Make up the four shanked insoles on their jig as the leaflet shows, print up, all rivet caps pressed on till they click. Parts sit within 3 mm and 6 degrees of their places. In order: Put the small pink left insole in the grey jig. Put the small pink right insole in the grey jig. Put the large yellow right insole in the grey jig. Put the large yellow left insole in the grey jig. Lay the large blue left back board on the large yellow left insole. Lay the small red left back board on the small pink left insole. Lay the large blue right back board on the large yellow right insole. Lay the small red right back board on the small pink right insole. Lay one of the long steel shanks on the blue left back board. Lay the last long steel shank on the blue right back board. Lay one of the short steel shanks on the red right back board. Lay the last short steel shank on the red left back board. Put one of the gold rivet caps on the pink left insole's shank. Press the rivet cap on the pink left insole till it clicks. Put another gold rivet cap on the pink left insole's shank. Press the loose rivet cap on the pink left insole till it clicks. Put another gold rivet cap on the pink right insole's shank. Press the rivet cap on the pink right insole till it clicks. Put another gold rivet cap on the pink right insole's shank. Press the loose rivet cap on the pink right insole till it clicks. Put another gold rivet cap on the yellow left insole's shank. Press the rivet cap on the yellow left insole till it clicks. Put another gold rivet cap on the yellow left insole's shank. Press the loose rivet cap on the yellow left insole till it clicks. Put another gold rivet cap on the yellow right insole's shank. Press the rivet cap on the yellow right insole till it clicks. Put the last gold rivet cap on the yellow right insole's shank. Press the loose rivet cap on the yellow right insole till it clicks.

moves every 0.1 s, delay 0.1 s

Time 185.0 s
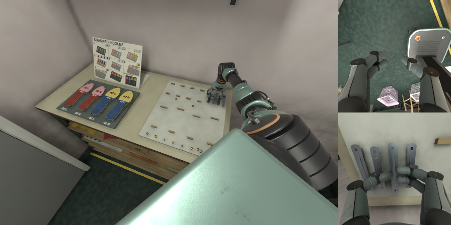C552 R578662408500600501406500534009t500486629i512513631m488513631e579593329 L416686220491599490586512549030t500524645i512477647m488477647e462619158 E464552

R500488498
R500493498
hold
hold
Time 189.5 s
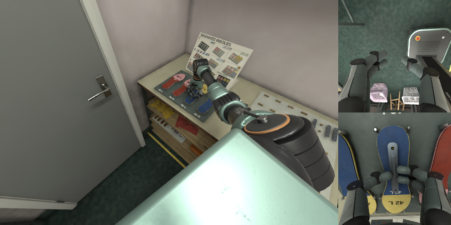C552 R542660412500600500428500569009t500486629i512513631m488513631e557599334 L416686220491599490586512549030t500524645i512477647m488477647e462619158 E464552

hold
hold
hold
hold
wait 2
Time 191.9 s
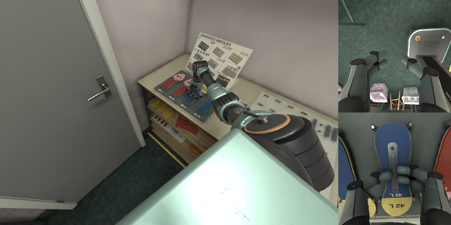C552 R542663412500600500428500569009t500486629i512513631m488513631e556599334 L416686220491599490586512549030t500524645i512477647m488477647e462619158 E464552

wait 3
R500499498
R499499498i500499499m500499499
Rt500501500i500499500m500499500
Rt500499500i500501500m500501500
Rt500497500i500502500m500502500
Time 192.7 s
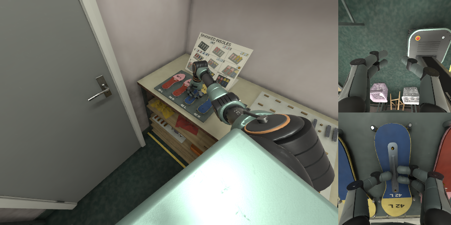C552 R542663412500600500428500569010t500486629i512513631m488513631e556600334 L416686220491599490586512549030t500524645i512477647m488477647e462619158 E464552

Rt500496500i500504500m500504500
Rt500496500i500504500m500504500
hold
Rt500499500
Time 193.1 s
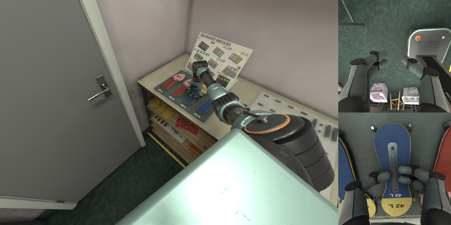C552 R542663412500600500428500569017t500482629i512516631m488516631e556600334 L416686220491599490586512549030t500524645i512477647m488477647e462619158 E464552

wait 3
R500497499
R500495499
R501490499
R501487498
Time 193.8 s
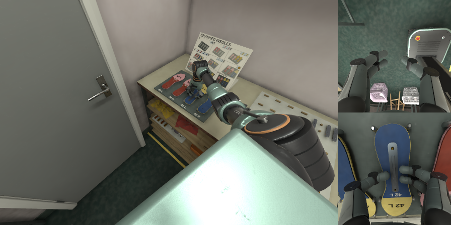C552 R542662412500600500428500569019t500481629i512517631m488517631e557599334 L416686220491599490586512549030t500524645i512477647m488477647e462619158 E464552

R500487498
R500490498
hold
hold
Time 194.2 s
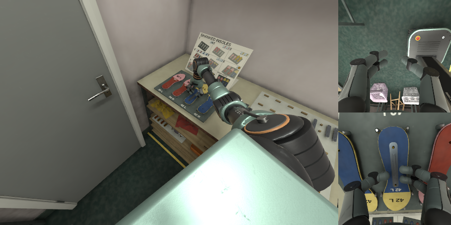C552 R542658412500600501428500569019t500481629i512517631m488517631e558599334 L416686220491599490586512549030t500524645i512477647m488477647e462619158 E464552

hold
R499498499 B498498498
B494492492
B487483484
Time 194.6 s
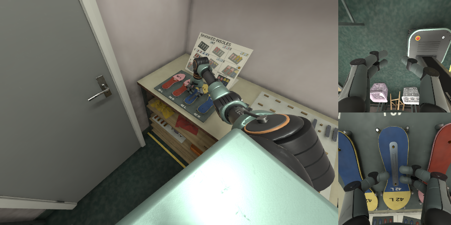C552 R542657412500600500428500569019t500481629i512517631m488517631e560599333 L417686220492599490586512549030t500524645i512477647m488477647e463619158 E464552

R504500499500500500500 B480473476
B473465469
B467459462
B462454456
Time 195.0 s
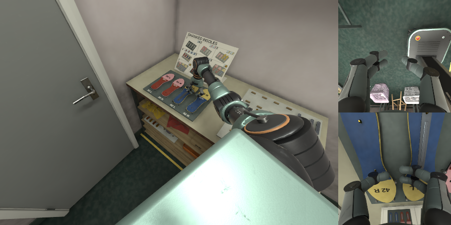C552 R543658412501600500428500569019t500481629i512517631m488517631e564599332 L417686220492599490586512549030t500524645i512477647m488477647e466619158 E464552

B460451453
B457448450
B456447450
B457448450
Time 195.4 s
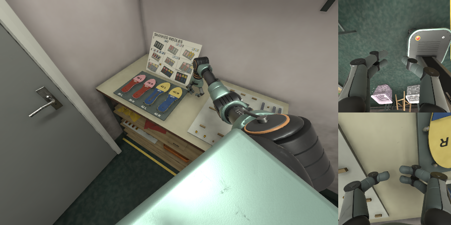C552 R542658412500600500428500569019t500481629i512517631m488517631e564599332 L417686220492599490586512549030t500524645i512477647m488477647e465619158 E464552

B460451452
B463455457
R496497498 B467460462
B474468469
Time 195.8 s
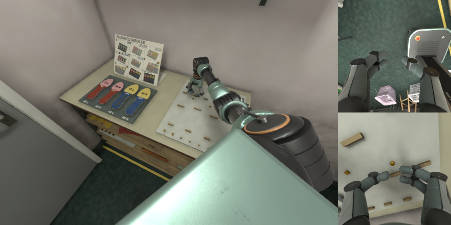C552 R542658412500600500428500569019t500481629i512517631m488517631e561599333 L416685220491599490586512549030t500524645i512477647m488477647e463619158 E464552

B481476476
B488484485
B495493494
hold
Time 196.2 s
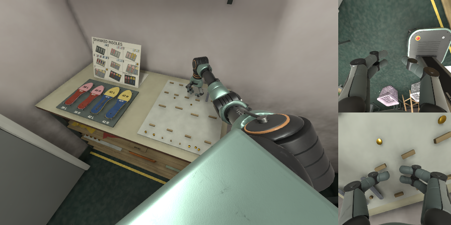C552 R541658412500600500428499569019t500481629i512517631m488517631e556599334 L415685220491599490586513549030t500524645i512477647m488477647e460619158 E464552

hold
hold
hold
hold
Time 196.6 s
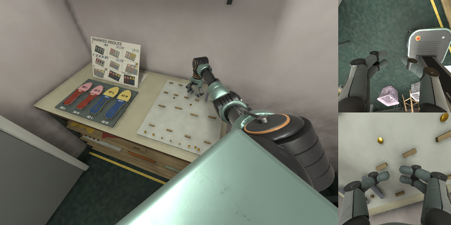C552 R542658412500600500428500569019t500481629i512517631m488517631e558599334 L417686220492599490586512549030t500524645i512477647m488477647e463619158 E464552

hold
hold
hold
R507498498500498500500t500502500i500498500m500498500
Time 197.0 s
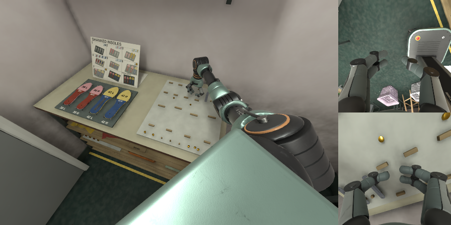C552 R542658412500600500428500569019t500481629i512517631m488517631e558599334 L416686220491599490586512549030t500524645i512477647m488477647e462619158 E464552

R518498496500496500500t500503499i500498499m500498499
R533498494500492500500t500502500i500498500m500498500
R543498493500489500500t500502500i500499500m500499500
R550498492500488500500t500499500i500501500m500501500
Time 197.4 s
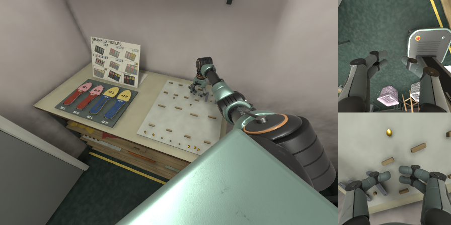C552 R552657411500600500422500563014t500484629i512515630m488515630e567598332 L417686220492599490586512549030t500524645i512477647m488477647e462619158 E464552

R551498492500487500500t500501500i500499500m500499500
R554497491500487500500t500500501i500499500
R553497491500487500500i500499500m500499500
R548499492500488500500
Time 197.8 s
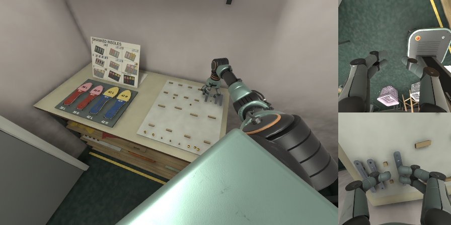C552 R574657408500600500412500548013t500484630i512515630m488515630e582593328 L416686220491599490586512549030t500524645i512477647m488477647e462619158 E464552

R541500493500490500500
R528501495500493500500
R516501496500496500500
R505500498
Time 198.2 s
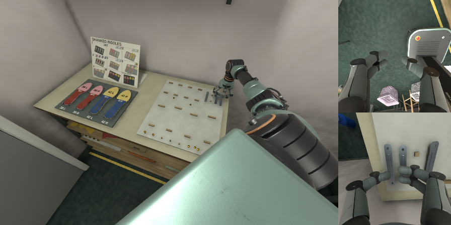C552 R588658406500600500407500536014t500484630i512515630m488515630e587589327 L416686220491599490586512549030t500524645i512477647m488477647e462619158 E464552

hold
hold
hold
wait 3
R500503499
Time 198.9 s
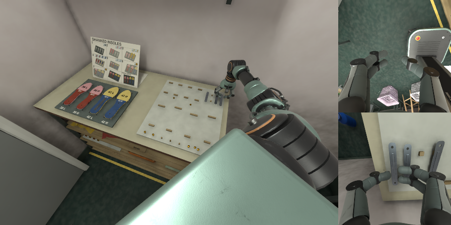C552 R589658405500600500406500535014t500484630i512515630m488515630e587589327 L416686220491599490586512549030t500524645i512477647m488477647e462619158 E464552

R501507498500499500500
R501512498
R501513499
R499511499
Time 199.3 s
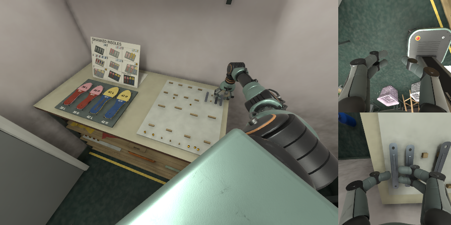C552 R590663405500600500406500534014t500484630i512515630m488515630e584591327 L416686220491599490586512549030t500524645i512477647m488477647e462619158 E464552

R499506499
R500502499
hold
hold
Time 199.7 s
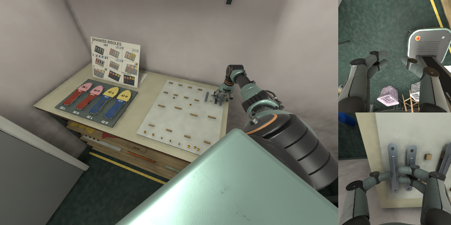C552 R590665405500600500406500534013t500484630i512515630m488515630e583592328 L416686220491599490586512549030t500524645i512477647m488477647e462619158 E464552

Rt500504499i500496500m500496500
Rt500505499
Ri500495500m500495500
Rt500500499i500499499m500499499
R500500499t500502498i500498498m500498498
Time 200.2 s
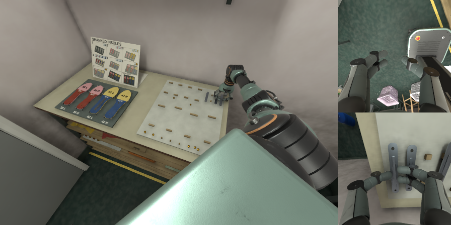C552 R590665406500600500406500534009t500486630i512512631m488513631e583592328 L416686220491599490586512549030t500524645i512477647m488477647e462619158 E464552

hold
hold
R500498499
R500495499
R500490499
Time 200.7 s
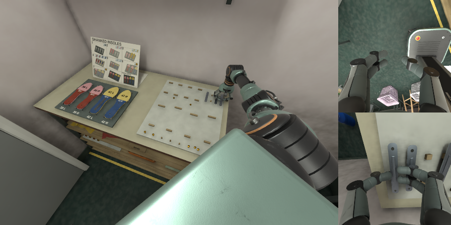C552 R590665405500600500406500534010t500486629i512513630m488513630e583592328 L416686220491599490586512549030t500524645i512477647m488477647e462619158 E464552

R499485499
R499483498
R500485498
R500491498
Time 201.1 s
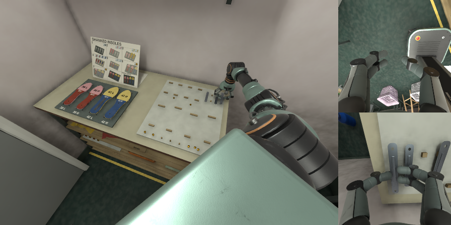C552 R590660405500600500406500534010t500486629i512513630m488513630e586590327 L416686220491599490586512549030t500524645i512477647m488477647e462619158 E464552

R500496499
hold
hold
hold
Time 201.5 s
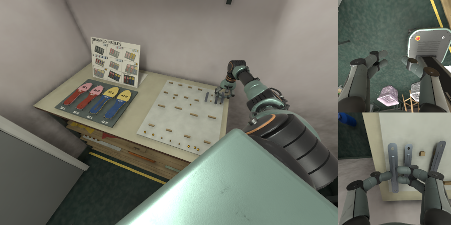C552 R590658405500600500406500534010t500486629i512513630m488513630e587589327 L416686220491599490586512549030t500524645i512477647m488477647e462619158 E464552

B503505505
B509515514
B516526524
B522535533
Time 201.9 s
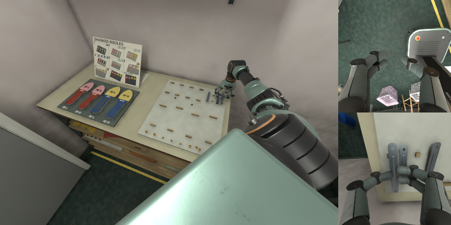C552 R588659405499600500406499534010t500486629i512513630m488513630e581589327 L415685220491599490586513549030t500524645i512477647m488477647e458619157 E464552

B526544541
B529550546
B532555551
B533557553
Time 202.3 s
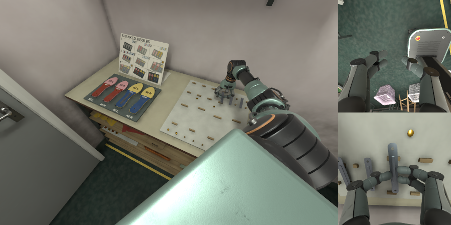C552 R589658405500600500406500534010t500486629i512513630m488513630e581589327 L416686220491599490586512549030t500524645i512477647m488477647e459619156 E464552

B533558554
B531555551
B529552549
B526545543
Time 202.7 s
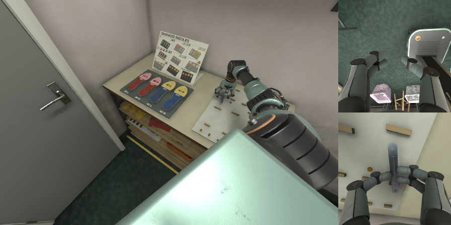C552 R590658405500600500406500534010t500486629i512513630m488513630e583589327 L417686220492599490586512549030t500524645i512477647m488477647e461619156 E464552

B522537535
B517529527
B511518518
B505507507
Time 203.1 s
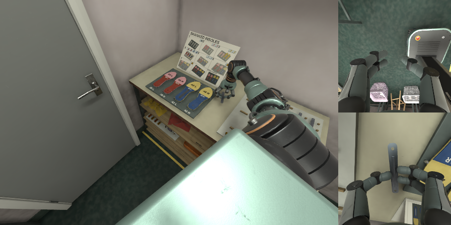C552 R591658405501600500406501534010t500486629i512513630m488513630e587589327 L417686220492599491586512549030t500524645i512477647m488477647e463619158 E464552

hold
hold
R501500499
hold
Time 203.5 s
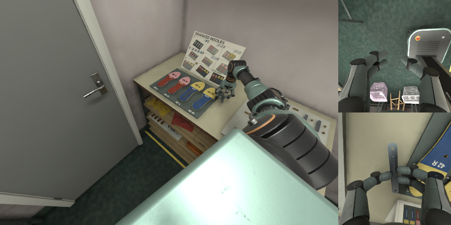C552 R590659405500600500406500534010t500486629i512513630m488513630e586589326 L416685220491599490586512549030t500524645i512477647m488477647e461619158 E464552

hold
hold
hold
hold
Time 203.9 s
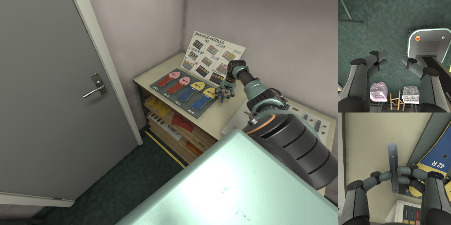C552 R590658405500600500406500534010t500486629i512513630m488513630e587589327 L416686220492599490586512549030t500524645i512477647m488477647e462619158 E464552

hold
hold
R491498497500503500500
R481498496500506500500
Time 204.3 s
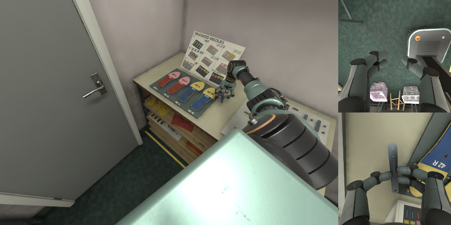C552 R589658405500600500406500535010t500486629i512513630m488513630e587589326 L416686220491599490586512549030t500524645i512477647m488477647e462619158 E464552

R467498494500510500500
R456498493500513500500
R448499491500516500500
R446499491500517500500
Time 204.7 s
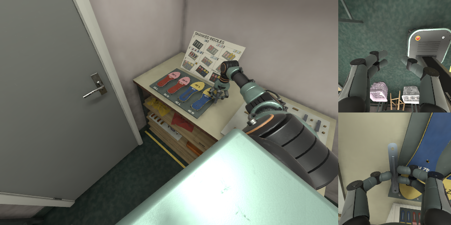C552 R574658403500600500413500549010t500486629i512513630m488513630e584594325 L416686220491599490586512549030t500524645i512477647m488477647e462619158 E464552

R449500491500516501500
R458502493500513501500
R472504495500509501500
R485504497500505500500
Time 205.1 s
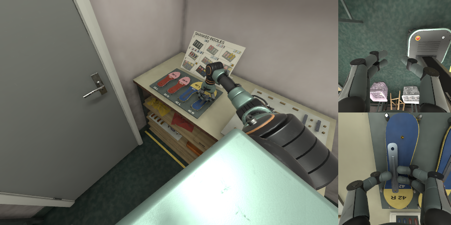C552 R555659400500600500425500567010t500486629i512513630m488513630e577601324 L416686220491599490586512549030t500524645i512477647m488477647e462619158 E464552

R495502498
hold
hold
hold
hold
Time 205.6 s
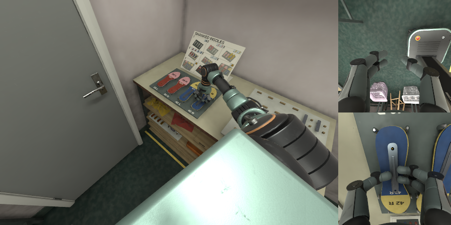C552 R553661400500600500427500569010t500486629i512513630m488513630e576602324 L416686220491599490586512549030t500524645i512477647m488477647e462619158 E464552

hold
R500499498
R501501498501500500500
R501502499
R501503499
R500503499
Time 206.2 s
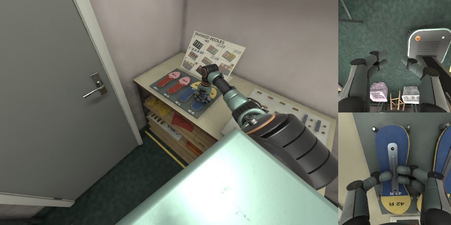C552 R553662400500600500427500569010t500486629i512513630m488513630e576602324 L416686220491599490586512549030t500524645i512477647m488477647e462619158 E464552

R500503498
R500502499
hold
R500498499
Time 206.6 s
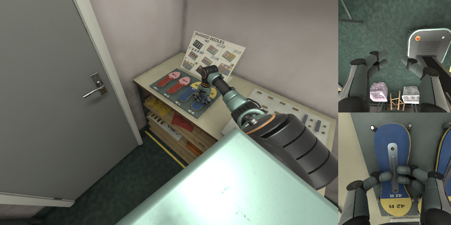C552 R553663400500600500427500569010t500486629i512513630m488513630e576603324 L416686220491599490586512549030t500524645i512477647m488477647e462619158 E464552

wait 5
Rt500502499
Rt500501500i500499500m500499500
Rt500499500i500501500m500501500
Rt500498500i500502500m500502500
Rt500496500i500504500m500504500
